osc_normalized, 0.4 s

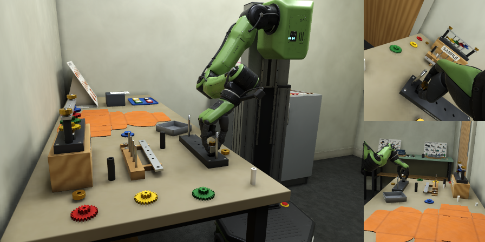R 450 -466 49, 2 -1 -100, 19 -98 2, 9, tips 15 32 124, 16 66 125, 6 45 63, -10 43 55. Base. Camera 1156 -718 312, -95 21 -24, 22 98 0

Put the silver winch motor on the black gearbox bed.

[-0.006, 0.000, -0.032, 0.005, -0.027, -0.001, 1.00, 0.000, 0.000, 0.000, 0.000, 0.000, 0.000, 0.000, 0.000, 0.000, 0.000, 0.000, 0.000, 0.000, 0.000, 0.000]
